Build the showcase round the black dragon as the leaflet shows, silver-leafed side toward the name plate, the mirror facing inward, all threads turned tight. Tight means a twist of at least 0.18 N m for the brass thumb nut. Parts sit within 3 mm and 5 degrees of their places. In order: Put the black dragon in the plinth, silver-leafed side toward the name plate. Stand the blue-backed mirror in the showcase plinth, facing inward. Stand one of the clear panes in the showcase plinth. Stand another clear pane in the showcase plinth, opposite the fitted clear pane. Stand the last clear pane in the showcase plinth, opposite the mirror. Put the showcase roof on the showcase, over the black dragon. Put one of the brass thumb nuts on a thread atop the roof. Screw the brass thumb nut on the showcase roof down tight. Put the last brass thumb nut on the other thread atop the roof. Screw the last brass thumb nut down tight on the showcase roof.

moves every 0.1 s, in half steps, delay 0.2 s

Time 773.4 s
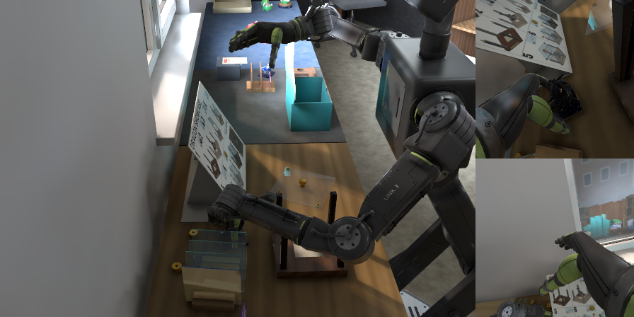C533 R507620554450548428414465537096t515488623i521606624m504606625r487607622l472604602e567628651 L489732504499600500529500404093t515509624i523403627m506398626r490460566l479461560e557681442

hold
hold
L504496498
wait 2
L501496499
L501500499
L500504500
L501508501501502499500
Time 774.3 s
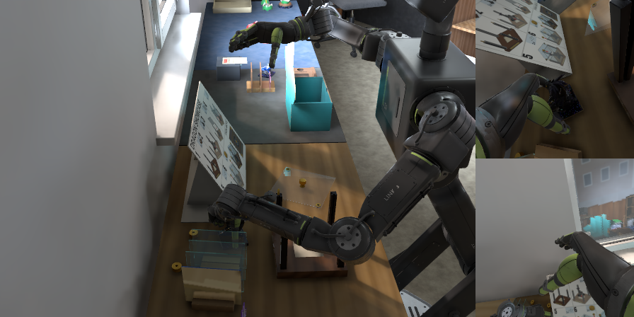C533 R507620554450548428414465537096t515488623i521606624m504606625r487607622l472604602e567628651 L489731504500600500529500404093t515509624i523403627m506398626r490460566l479461560e557681442

L501508501
L501508501500502500500
L503508500
L501508499
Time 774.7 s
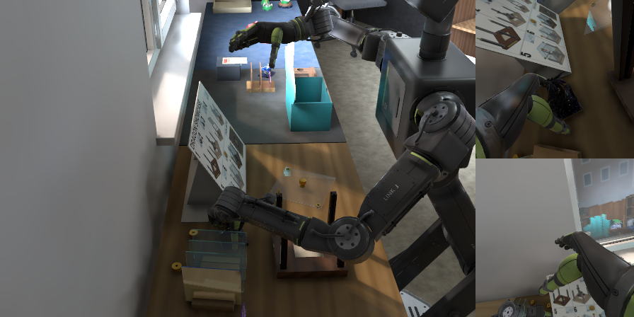C533 R507620554450548428414465537096t515488623i521606624m504606625r487607622l472604602e567628651 L489733504500600500528500404093t515509624i523403627m506398626r490460566l479461560e557682443

L501506499
L503506500
L503506500
L501506499
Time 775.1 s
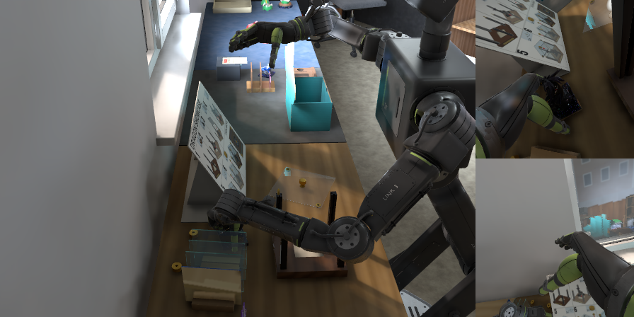C533 R507620554450548428414465537096t515488623i521606624m504606625r487607622l472604602e567628651 L489735504500600500527500404093t515509624i523403627m506398626r490460566l479461560e557682444

L501508499
L501498499i501495498m500499500
Li501494498
hold
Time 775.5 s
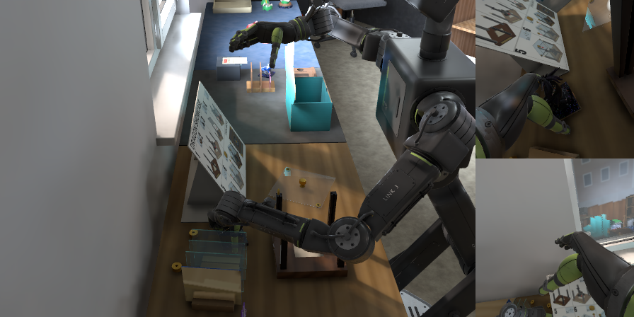C533 R508620554450548428414465537096t515488623i521606624m504606625r487607622l472604602e567628651 L489736504500600500527501404093t515509624i523403627m506399625r490460566l479461560e557683444

Li500495499
Li500496499
hold
Lt500493501i500503500m500505500
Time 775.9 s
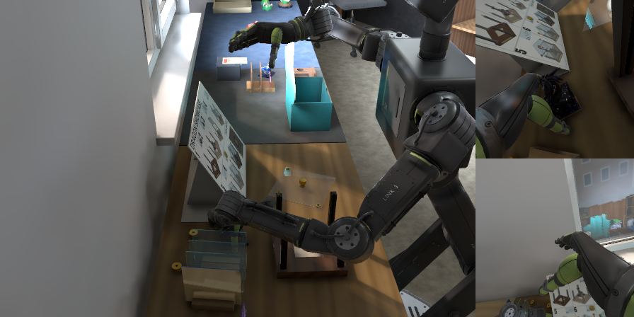C533 R507620554450548428414465537096t515488623i521606624m504606625r487607622l472604602e567628651 L489736504500600500527500404095t515509624i524400626m506398625r490460566l479461560e557683444

L501500499
Li500503500m500505500
Lt500496500i500503500m500505500
Lt500496500i500504500m500505500
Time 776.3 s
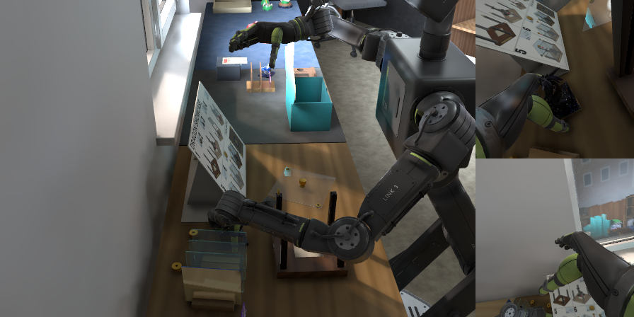C533 R507620554450548428414465537096t515488623i521606624m504606625r487607622l472604602e567628651 L489736504500600500527500404088t515504625i523401626m506401625r490460566l479461560e557683444

Lt500495500m500505500
Lt500495500i500503499m500505500
Lt500494500i500503499m500505500
Lt500494500i500504500m500505500
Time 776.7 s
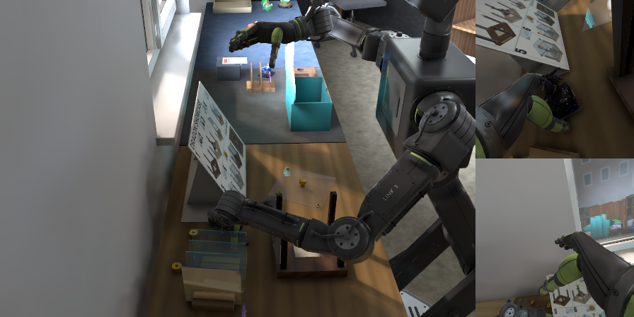C533 R507620554450548428414465537096t515488623i521606624m504606625r487607622l472604602e567628651 L489736504500600500527500404082t515502624i523405626m506405625r490460566l479461560e557683444

Lt500494500i500506500m500505500
Lt500493500i500506500m500505500
Lt500493500i500505500m500505500
Lt500498500i501500500m500501500
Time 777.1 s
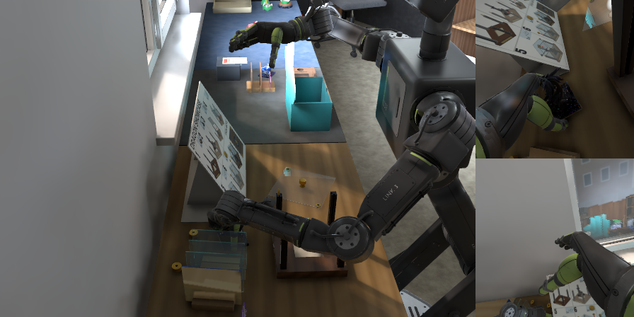C533 R507620554450548428414465537096t515488623i521606624m504606625r487607622l472604602e567628651 L489736504500600499527500404073t515498624i523410625m506411625r490460566l479461560e557683444

Lt500489501i500505501m500504500r500500499l500500499
Lt501477499i499511500m500509499r500500497l501500497
Lt502466497i499516499m500514498
L503502500r500500497l501499497
Lt502467496i499516499m499514498r500500497l501500497
Lr500500497l500500498
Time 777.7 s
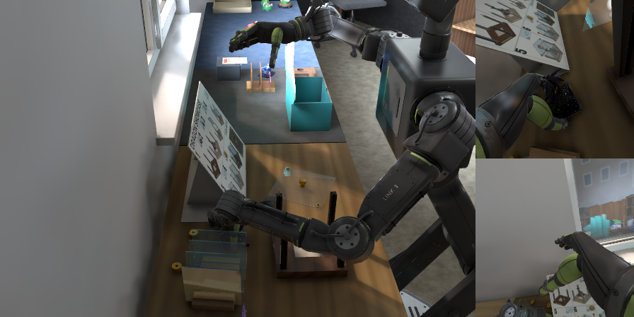C533 R507620554450548428414465537096t515488623i521606624m504606625r487607622l472604602e567628651 L489736504500600499527499404068t515496624i524414625m506413625r490460564l479461557e557683444

Lr500500497l500500498
hold
Lm500514498r500499497l500499498
hold
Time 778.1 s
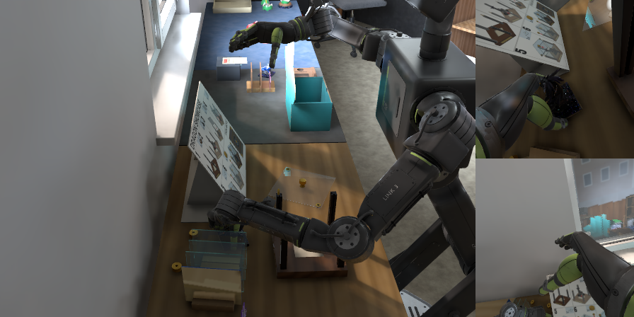C533 R507620554450548428414465537096t515488623i521606624m504606625r487607622l472604602e567628651 L489736504500600499527499404067t515496624i523414625m506414625r490460560l479460554e557683444

L503498500
L503486500r500499499l500499499
L503462500503504500500
L506426500501508501500
L511404500500516500500r499499499l500499499
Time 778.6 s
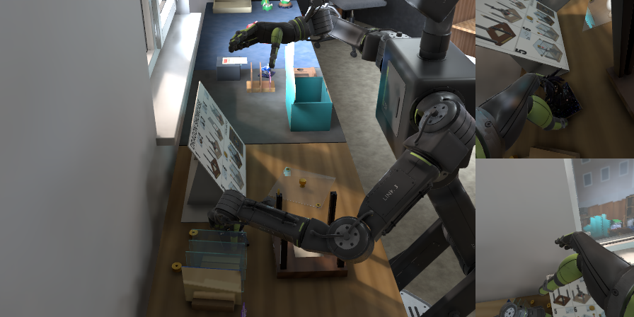C533 R507620554450548428414465537096t515488623i521606624m504606625r487607622l472604602e567628651 L489735504500600499527499404067t515495624i524413625m506413625r490459558l478459552e557683444

L516396501500526500500
L517398499500534500500
L520400499500536500500
L518402501500536500500
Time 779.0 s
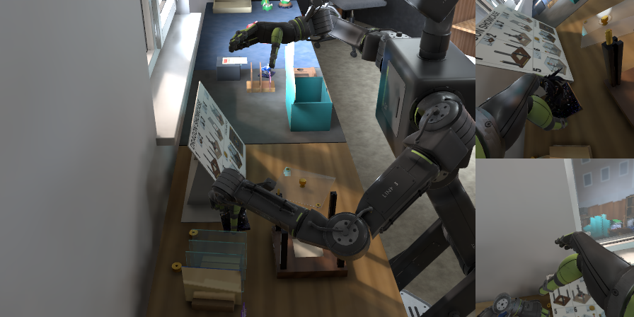C533 R507620554450548428414465537096t515488623i521606624m504606625r487607622l472604602e567628651 L490717505500600500516500401067t515495624i524413625m506413625r490458556l478458551e554676441

L518402501500538500500
L518400501500538500500
L520400499499536499500
L521402501499536499500
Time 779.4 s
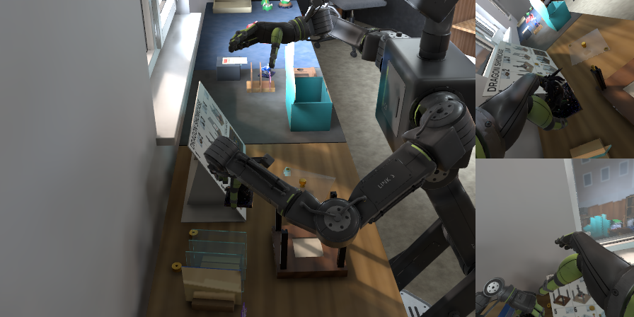C533 R507620554450548428414465537096t515488623i521606624m504606625r487607622l472604602e567628651 L494696505500600500488500401067t515495624i524413625m506413625r490458556l478458551e547667442

L520404502500536500500e469436518
L518402501500536500500e471416511
L520402499499536499500e475404509
L520404499499536499500e482400510
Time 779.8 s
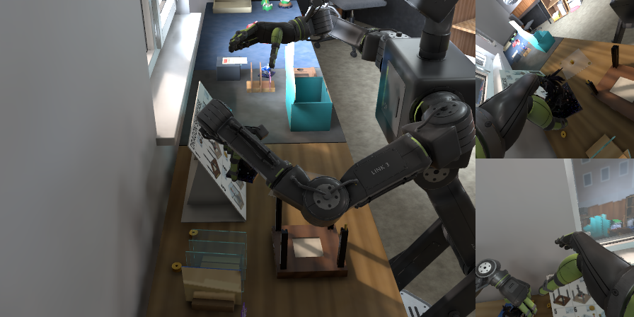C533 R507620554450548428414465537096t515488623i521606624m504606625r487607622l472604602e567628651 L498675506500600500461500408067t515495624i524413625m506413625r490458556l478458551e540655446

L520408499500536500500e485404516
L523416499500534500500e492418520
L530436498500534500500e496436516
L537466493499536499500e502460507
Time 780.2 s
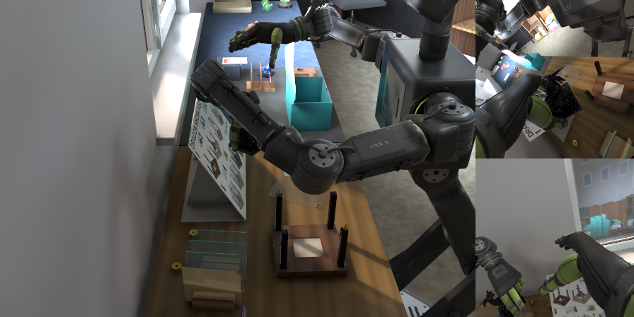C533 R507620554450548428414465537096t515488623i521606624m504606625r487607622l472604602e567628651 L501654506500600500437500422067t515495624i524413625m506413625r490458556l478458551e536634448

L545492487501536499500e507476490
L552522483501536499500e512488473
L560552480500534500500e514510461
L564570478500534500500e514514461
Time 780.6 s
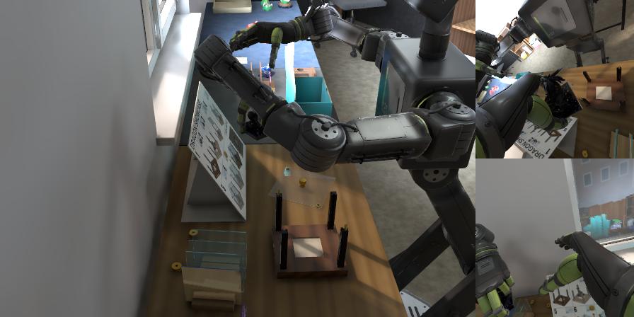C533 R507620554450548428414465537096t515488623i521606624m504606625r487607622l472604602e567628651 L509645505500600500419500442067t515495624i524413625m506413625r490458556l478458551e537624448

L567582478500534497500e514524464
L567580478500534497500e513538468
L567580478500534500500e512544473
L566578480500534500500e512542478
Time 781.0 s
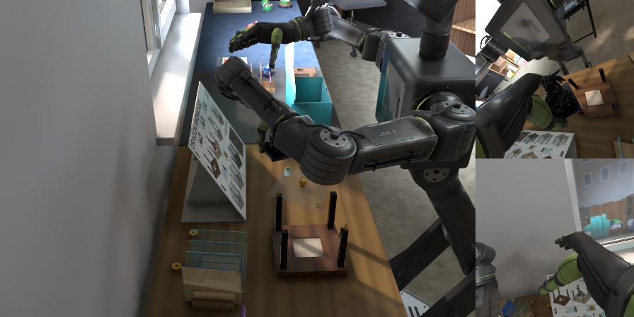C533 R507620554450548428414465537096t515488623i521606624m504606625r487607622l472604602e567628651 L522660501501600500406501465067t515495624i524413625m506413625r490458556l478458551e540627439

L566578480501534499500e511538483
L556572481501528499500
L536564488500518500500
L515546495500508500500
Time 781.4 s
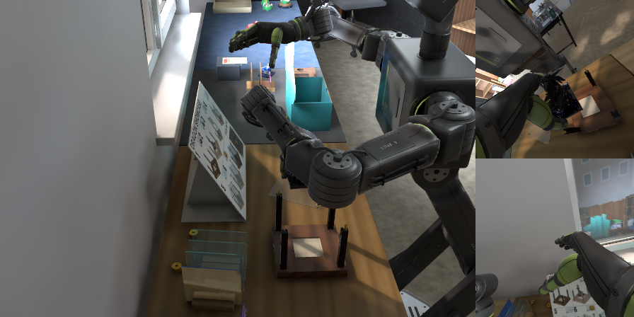C533 R507620554450548428414465537096t515488623i521606624m504606625r487607622l472604602e567628651 L537678497501600500400501491067t515495624i524413625m506413625r490458556l478458551e543636434

L504522498
hold
hold
hold
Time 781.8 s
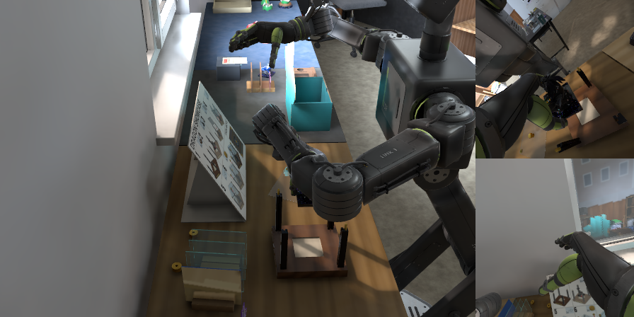C533 R507620554450548428414465537096t515488623i521606624m504606625r487607622l472604602e567629651 L541689495501600500400501500067t515495624i524413625m506413625r490458556l478458551e544641432

L503518494499500501500
L504544490497498503500
L504568490
L503582491500498503500t503468496r500499499e508536500
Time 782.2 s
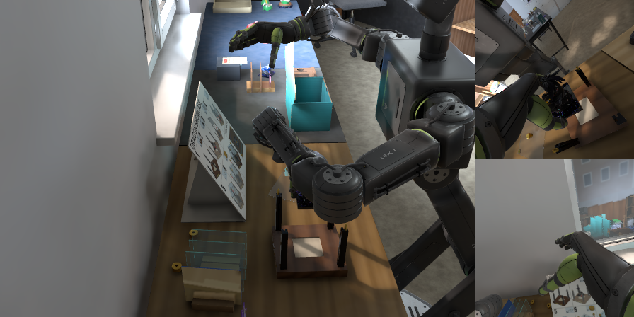C533 R507620554450548428414465537096t515488623i521606624m504606625r487607622l472604602e567629651 L541692494500600499400500499067t515495624i524413625m506413625r490458556l478458551e544642432

L501590496e507538504
L503590500e505538510
L504582501
L501568501
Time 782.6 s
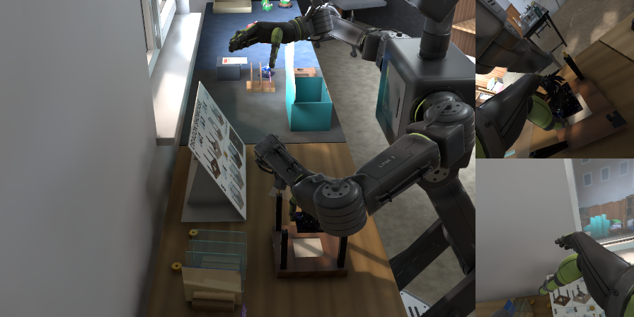C533 R507620554450548428414465537096t515488623i521606624m504606625r487607622l472604602e567628651 L541711493499600498400499498067t516495624i524413625m506413625r490457556l478458551e546650432

L501550501
L503532500
L501514499
L501502499
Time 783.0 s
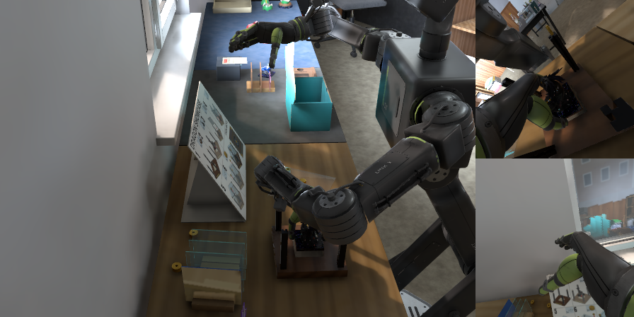C533 R507620554450548428414465537096t515488623i521606624m504606625r487607622l472604602e567628651 L541725493499600498400499499067t516495624i524413625m506413625r490457556l478458551e547658434

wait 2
L503500500
L503504500
L503506500
L503506500
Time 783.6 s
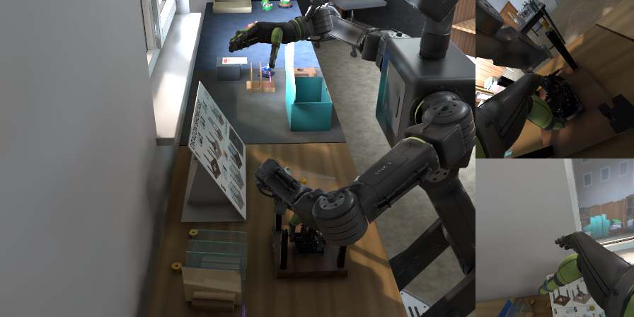C533 R507620554450548428414465537096t515488623i521606624m504606625r487607622l472604602e567628651 L541727493499600498400499499067t516495624i524413625m506413625r490457556l478458551e548659434

L501508499
L501508499
L503506500
L501498499
